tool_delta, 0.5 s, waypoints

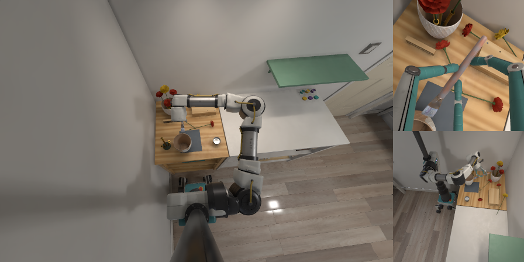R -114 831 530, -6 83 56, 100 1 9, 30, tips 0 -5 198, 25 15 199, -26 14 200. Base. Camera 1853, 0 91 42, 100 0 0

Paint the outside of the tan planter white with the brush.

R489491495502500495498t500519493i498487498m501487498 B501500500
